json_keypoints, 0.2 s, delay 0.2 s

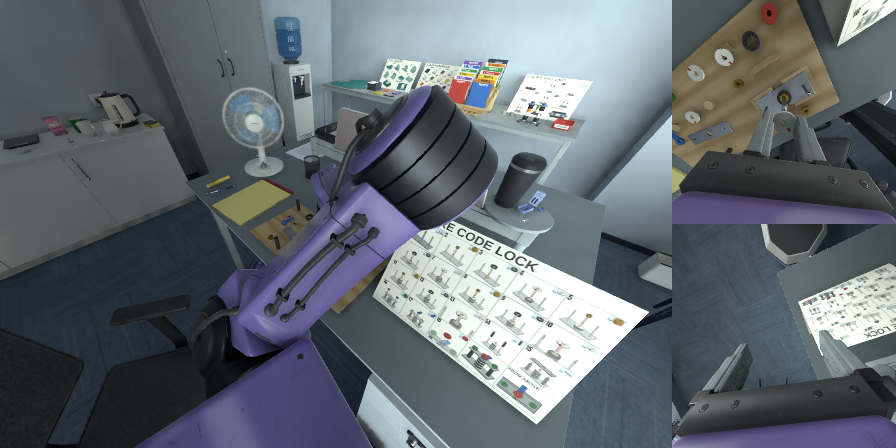R 461 -164 461, 0 0 -100, 0 100 0, 94. L 336 446 137, 0 0 -100, -51 -86 0, 30. Base. Head 56 42. Camera 97 70 627, 42 62 -67, 83 -56 0
{"right": {"points": [461.0, -164.3, 581.4, 461.1, -221.3, 461.5, 461.1, -107.3, 461.4]}, "left": {"points": [335.6, 445.4, 257.3, 322.9, 424.1, 137.3, 348.3, 467.1, 137.3]}, "base": [0.0, 0.0, 0.000], "head": [0.978, 0.731]}

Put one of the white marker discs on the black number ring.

{"right": {"points": [460.9, -164.5, 581.4, 461.1, -221.5, 461.4, 461.1, -107.5, 461.4]}, "left": {"points": [334.8, 445.8, 239.4, 329.7, 437.6, 119.3, 340.1, 454.7, 119.4]}, "base": [0.0, 0.0, -0.001]}
